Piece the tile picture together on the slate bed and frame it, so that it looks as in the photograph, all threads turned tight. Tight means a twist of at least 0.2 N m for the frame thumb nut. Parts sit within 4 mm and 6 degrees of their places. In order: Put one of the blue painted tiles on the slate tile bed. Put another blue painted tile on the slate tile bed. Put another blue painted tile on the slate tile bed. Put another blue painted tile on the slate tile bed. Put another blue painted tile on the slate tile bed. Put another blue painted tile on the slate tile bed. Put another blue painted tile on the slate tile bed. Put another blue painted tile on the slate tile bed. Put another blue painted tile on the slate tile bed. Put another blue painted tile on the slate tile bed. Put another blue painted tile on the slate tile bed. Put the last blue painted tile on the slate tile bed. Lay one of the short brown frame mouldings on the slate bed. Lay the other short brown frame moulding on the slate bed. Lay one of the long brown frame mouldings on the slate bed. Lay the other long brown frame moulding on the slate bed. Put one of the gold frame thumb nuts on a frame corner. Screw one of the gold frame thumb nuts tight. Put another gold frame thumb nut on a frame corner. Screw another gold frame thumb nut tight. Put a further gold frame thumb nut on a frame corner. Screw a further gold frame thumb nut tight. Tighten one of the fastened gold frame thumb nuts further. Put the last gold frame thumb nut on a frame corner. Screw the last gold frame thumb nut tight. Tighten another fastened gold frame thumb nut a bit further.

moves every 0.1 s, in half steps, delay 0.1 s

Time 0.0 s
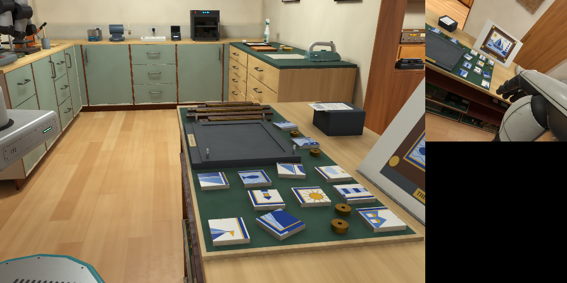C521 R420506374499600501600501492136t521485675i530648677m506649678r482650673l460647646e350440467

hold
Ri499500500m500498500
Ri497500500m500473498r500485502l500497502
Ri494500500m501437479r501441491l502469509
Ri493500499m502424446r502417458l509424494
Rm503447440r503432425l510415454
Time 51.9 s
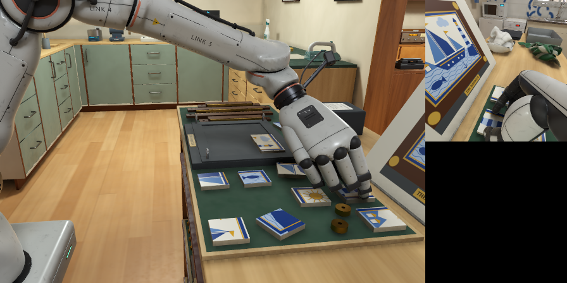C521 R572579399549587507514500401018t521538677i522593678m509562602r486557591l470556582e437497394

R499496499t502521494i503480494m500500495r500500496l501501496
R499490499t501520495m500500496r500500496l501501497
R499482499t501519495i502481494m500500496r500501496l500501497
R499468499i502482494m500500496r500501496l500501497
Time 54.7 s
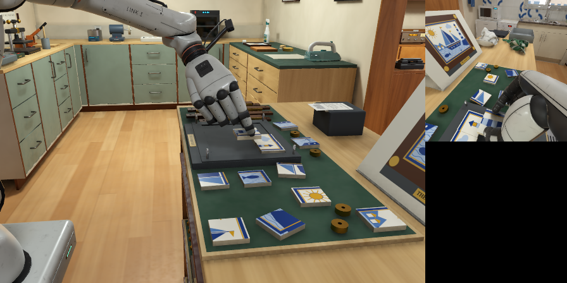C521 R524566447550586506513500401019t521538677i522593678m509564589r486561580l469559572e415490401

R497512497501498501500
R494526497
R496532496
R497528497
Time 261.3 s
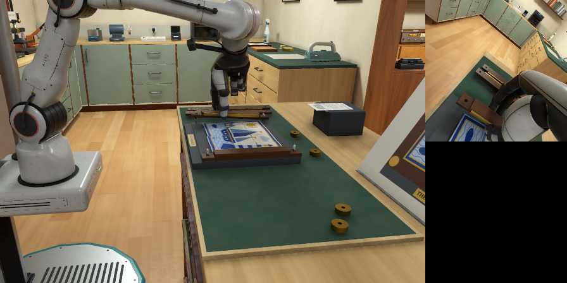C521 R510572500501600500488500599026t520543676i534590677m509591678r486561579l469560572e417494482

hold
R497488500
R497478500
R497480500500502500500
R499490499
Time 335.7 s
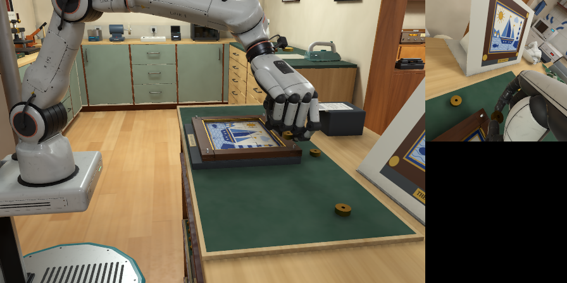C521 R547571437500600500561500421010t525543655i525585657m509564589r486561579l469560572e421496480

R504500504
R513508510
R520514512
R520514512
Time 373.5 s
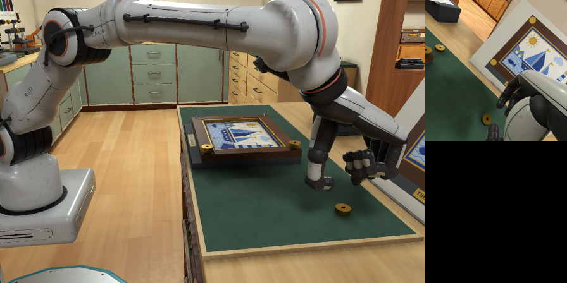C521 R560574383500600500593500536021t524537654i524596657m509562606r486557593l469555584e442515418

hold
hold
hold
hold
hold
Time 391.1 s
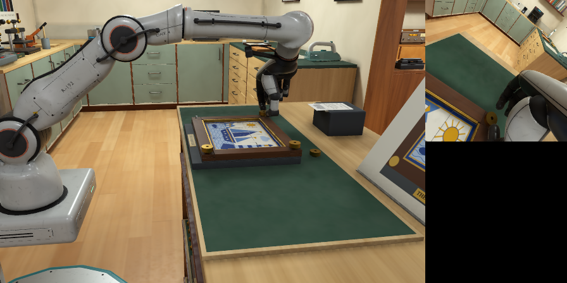C521 R543577508500600499487501599021t521536656i524593656m509561605r486557594l469556585e451515461

R470496465t503509498
R511498428
R539500454t500501500
R554502493t499499500
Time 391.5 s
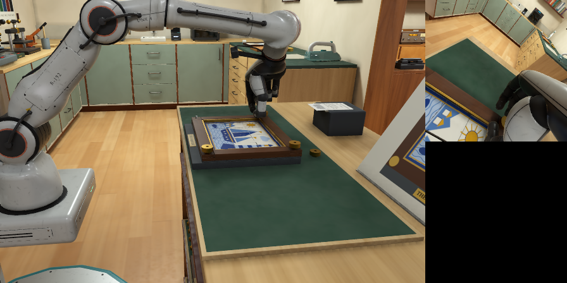C521 R537577503501600500487500599015t525541654i524593657m509561605r486557594l469556585e444508459

R567500486
R551502476
R498502504i501492498
R455496537
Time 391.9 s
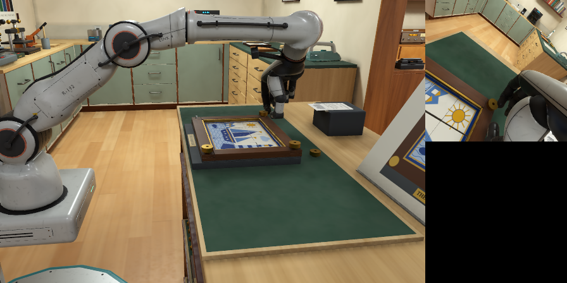C521 R549577500499600500487500599018t524540654i524596657m508562606r486557594l469556585e455519459

R458492534i501495498
R484494510i501495498
Ri500499500
Ri499501500
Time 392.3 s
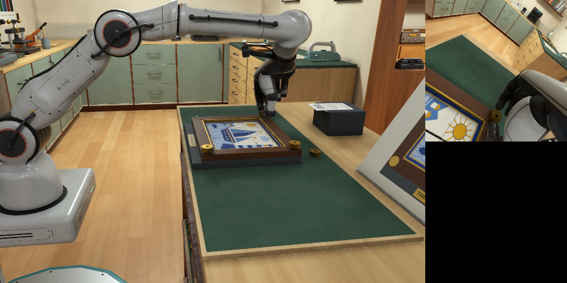C521 R543577505500600500487500599015t524540654i525591656m509561605r486557594l469556585e450514460

Ri499502501
hold
Ri500501500
R497498500
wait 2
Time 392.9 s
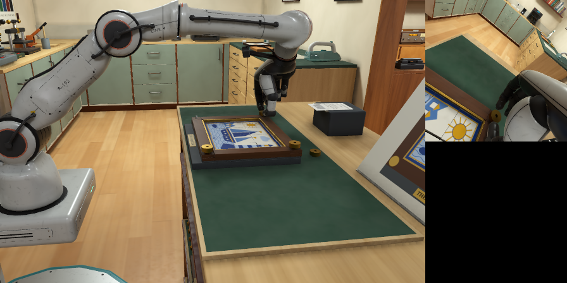C521 R543577506500600500487500599017t524540654i524594656m509562606r486557594l469556585e450514460

hold
R500502500
R500508500t500503500i500497500
Rt500505500i500495500
hold
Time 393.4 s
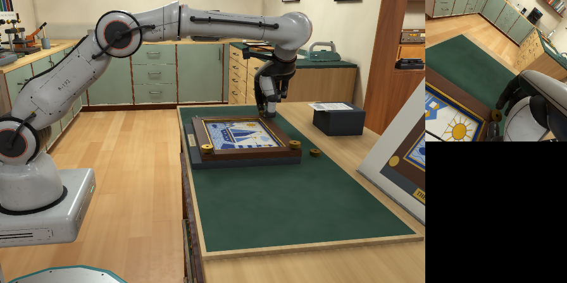C521 R543578506500600500487500599013t524542654i524592656m509561605r486557594l469556585e450514460

Rt500499500i500495500
Rt500497500i500495500
Ri500495500
Rt501502499i501497498
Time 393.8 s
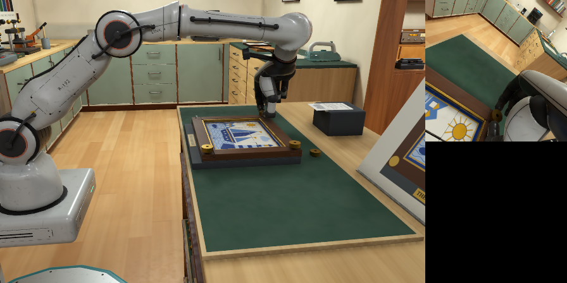C521 R543578506500600500487500599012t524541655i525587657m509561605r486557594l469556585e450514460

Rt501510497i501492496m500500496r500500496l501500497
Rt502516494i503486492m500500495l501501496
Rt502516494i503485492m500500495r500500496
Rt501516494i503484492m500500495r500500496l501501496
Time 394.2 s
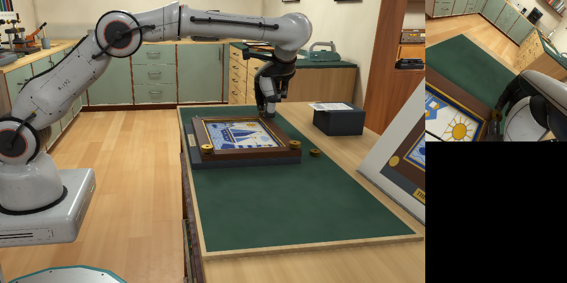C521 R543578506500600500487500599008t525545654i526586656m509561600r486557590l470557581e450514460

Rm500500496r500500496
Rm500500496r500500496l501501497
Rm500500496r500501496l500501497
Rm500500496r499501496l500501497
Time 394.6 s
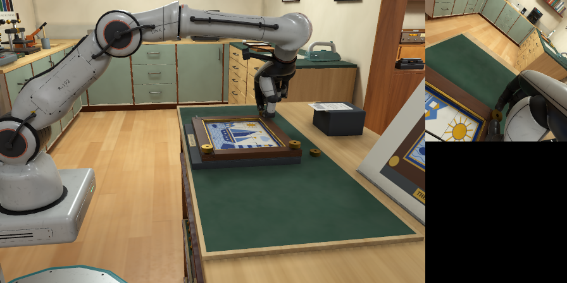C521 R543578506500600500487500599008t524545654i525586656m509562596r486557586l470558577e450514460

Rm500500496r499501496l500501497
Rm500501497r499501497l500501497
R499498499500514500500
R499496496500536500500m500502498r500502498
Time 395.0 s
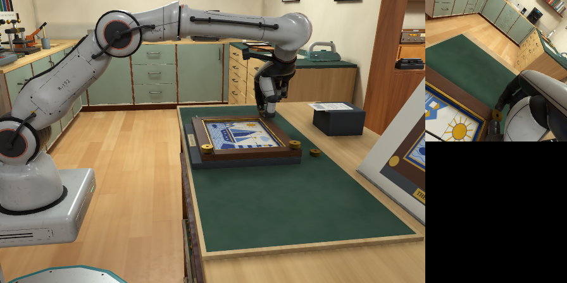C521 R543578506500600500491500600008t524545654i525586656m509562591r486558581l469559573e449513460

R499496496501552499500
R499496496501560499500
R499496496501560499500
R499496496500558497500
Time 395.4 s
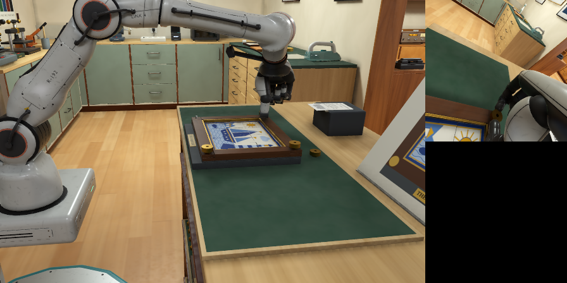C521 R543578505499600500527501596009t523545654i525586656m509564589r486560580l469559573e440504459

R497496497500554497500
R497496497500552497500
R497496497500548497500
R497494497500544497500
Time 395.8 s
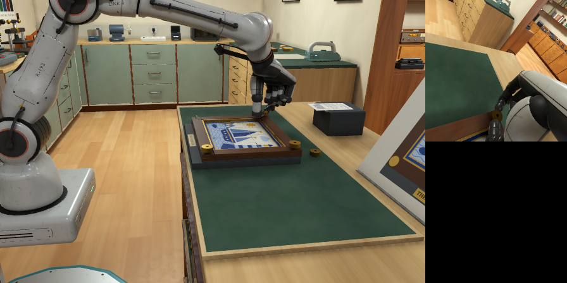C521 R543578505499600500563501578009t523545654i525586656m509564589r486560580l469559572e428496459

R497496497500542497500
R497496497500540497500
R497496497499536499500t504516493i503484493r499502499
R497496497499534499500
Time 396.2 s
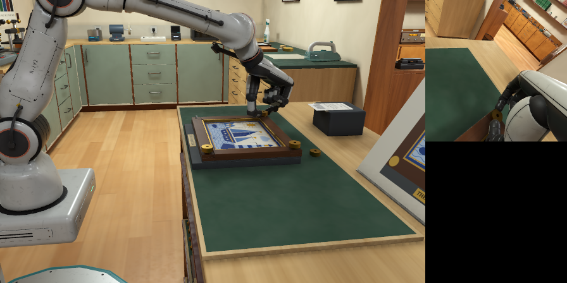C521 R543578505499600501585500552009t523545654i525586656m509564589r486560580l469559572e419492460

R496496498499532499500
R496496498499532499500
R496496498499532499500
R496496498500530500500
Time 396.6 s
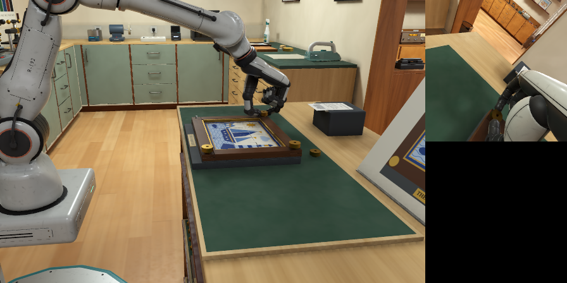C521 R543578505500600501594500533008t524545654i525586657m509564589r485561579l469559572e416491461

R496496501500532500500
R496496501497532500500
R494496500497534500500
R494496500497538500500
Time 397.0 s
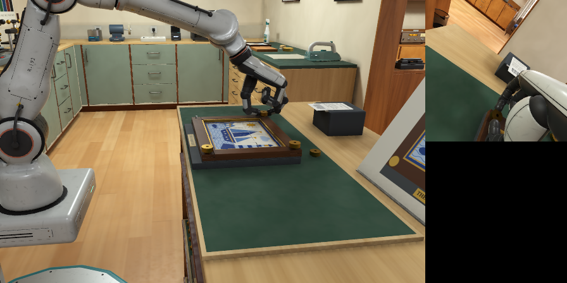C521 R542578505500600501600500509008t524545654i525586657m509564589r485561579l469559572e415491462

R494496500499542501500
R496498501499546501500
R496498501499552501500
R493498501497562500500
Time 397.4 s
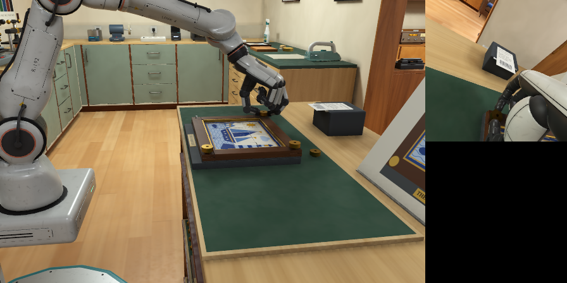C521 R542578505500600501596500471008t524546654i525586657m509564589r485561579l469559572e417492466

R494498503497566500500
R494498503499566501500
R494498503499566501500
R494500503497566503500
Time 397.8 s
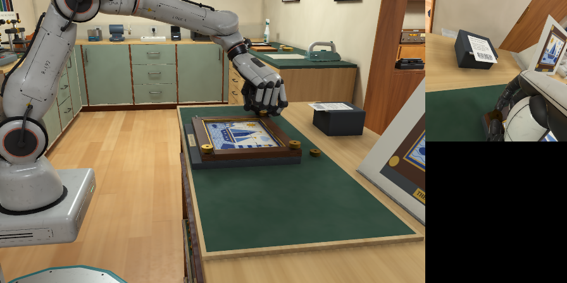C521 R542578505501600501571500429008t523546654i525586657m509564589r485561579l469559572e424497474

R494500503498564504500
R494500503500562503500
R493500501500560503500
R493500501498558504500
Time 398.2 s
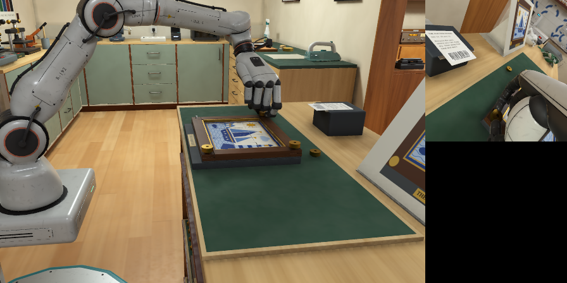C521 R542578505502600500537500407008t521546654i526586657m509564589r485561579l469559572e433505480

R494500503500544503500
R498500504500520503500
Rt508515494i503484492
hold
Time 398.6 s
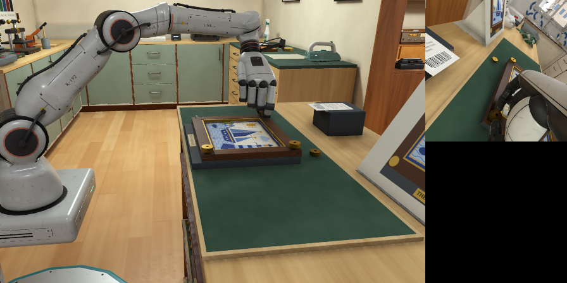C521 R541578505501600500513500401008t521546654i525586657m509564589r485561579l469559572e442514485

hold
R499500501t504508497i501491496
Rt499500500i499500500l500500501
Rt500499500i500501500l500500501
Rt500498500i500501500l501500500
Rt501498500i500501500l501500500
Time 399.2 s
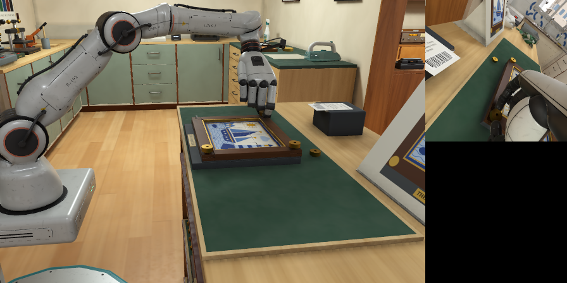C521 R541577505500600500513500401011t521544654i526589657m509564589r485561579l469559573e442515486

Rt500497500i500501500
Rt501492500i499508499m500499506r501497504l501498503
Rt502494500i498509499m500499508r500498504l500499505
Ri498508499m500500508r500497509l501497507
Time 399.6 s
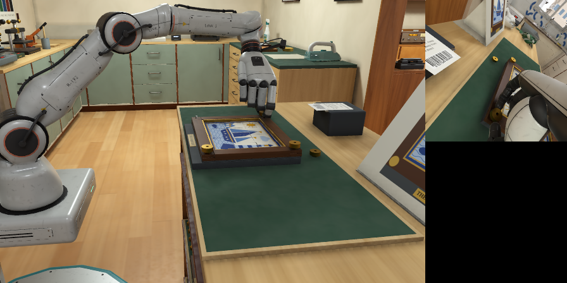C521 R541578506500600500513500401018t521539654i525594656m509563593r486560582l469558574e442515486

Rt502499501i498505500m500500508r500499506l500499503
Rm500499507l501500502
Ri499501501m500499506r500500503l501500502
Ri499500501r500500503
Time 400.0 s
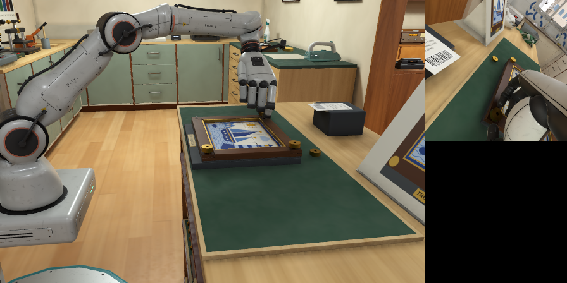C521 R541578506500600500513500401023t523536655i523600656m509562603r486558589l469557579e442515486

Ri499499501r500500503l500500502
Ri499498501r500500503l500500502
R499498499500488500500t500498500i499500500l500500502
R499498499500466500500r500499502
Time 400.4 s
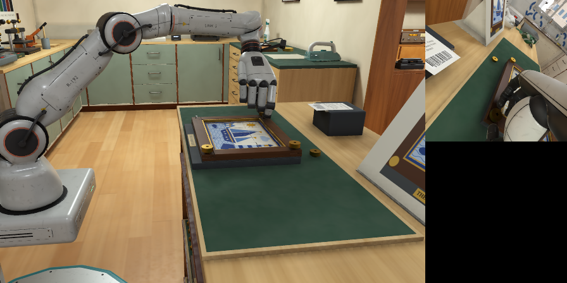C521 R541578505500600500514500401022t524536655i524598657m509562605r486558593l469556583e442515486

R499498499501450499500l501499501
R500496497501442499500l501499501
R500494497501438499500
R500494497500436497500
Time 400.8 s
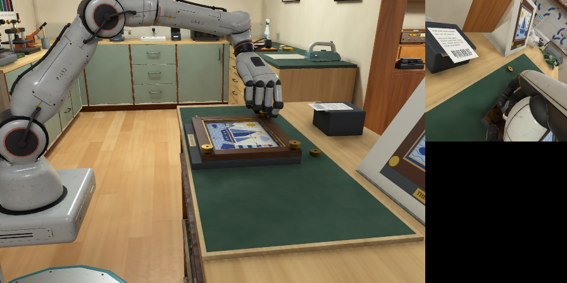C521 R542578505499600499555500417025t523535655i523599656m509562605r486557594l470555584e431503479

R499494496502434496500
R499492496503432497500i500499500
R499492496503432497500
R500494497503434497500
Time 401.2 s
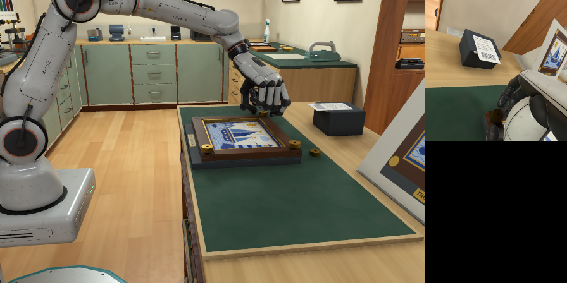C521 R542578505499600499589501454024t524534655i524599656m509562605r486557594l470555584e420494470

R502494496502436496500
R502494496503444497500
R500494497503452497500
R502494496503458497500
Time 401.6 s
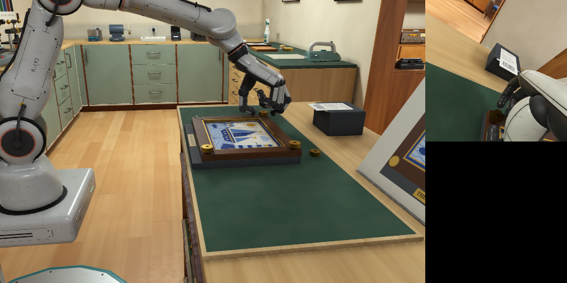C521 R542578505499600499600501491024t524534655i524598656m509562605r486557594l470555584e416492465

R500494494503462497500
R499496496501464499500
R500496497501466499500
R501494499501466499500
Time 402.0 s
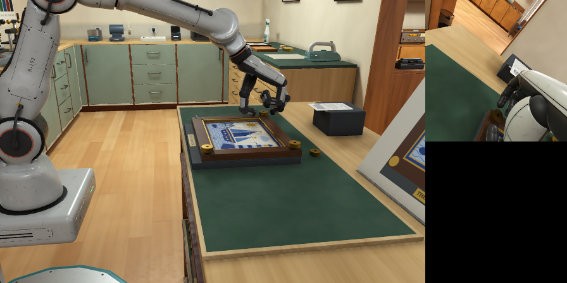C521 R542578505500600499597501523024t524534655i524598656m509562605r486557594l470555584e415491462

R500496497501468499500
R500496497503468500500
R500496497503466500500
R500496497501466499500
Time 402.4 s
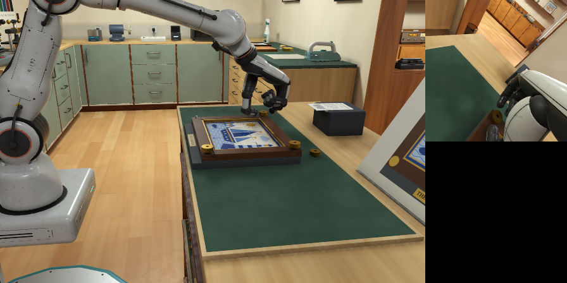C521 R542577505500600499588500547024t524534655i524598656m509562605r486557594l470555584e417492460

R500498497501464499500
R500498497501464501500
R500498497501460501500
R499496499503458500500
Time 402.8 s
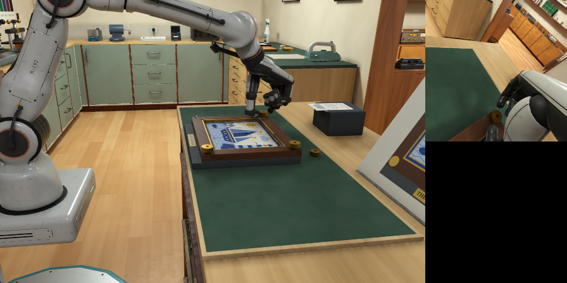C521 R543577505500600499572501569024t524534655i524598656m509562605r486557594l470555584e422494459

R500496500503452500500
R501498499500450500500
R500500497499448501500
R499498499500444503500
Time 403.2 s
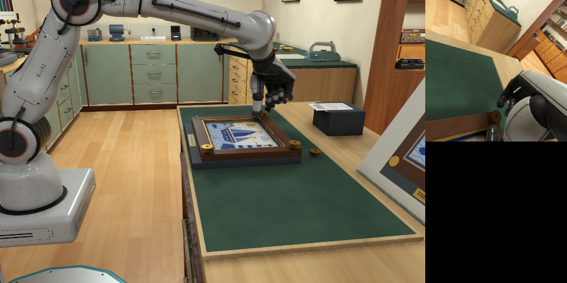C521 R543577505501600499546500589024t524534655i524598656m509562605r486557594l470555584e429497459

R500498500501442501500
R500500500501442501500
R499502499500454503500t500502500i500499500
R499504499500476503500t500505499i500497499m500500498r500500498l500500499
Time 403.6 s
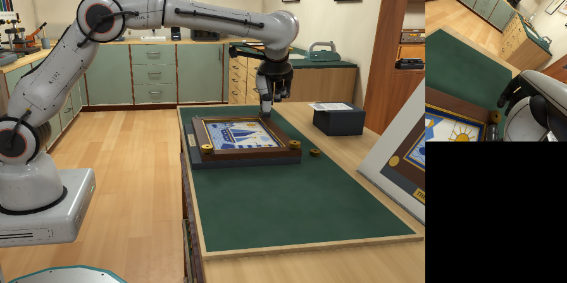C521 R543577506502600500505500600024t524534655i524598656m509562605r486557594l470555584e442506459

R499502499t501505500i501495500m500500501r500500499l500500501
Rt501504500m500500501l500500501
Ri500496500r500500501
Rt500502500i500495500
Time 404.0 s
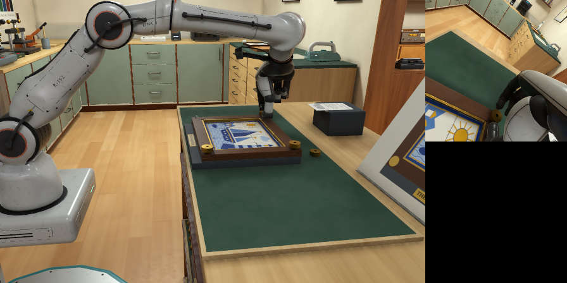C521 R543578506500600500499500600016t524540655i524593656m509562605r486557593l469555585e446510459

Rt500502500
Rt500503500i501495500
Rt500503500i501495500
Rt500503500i501495500
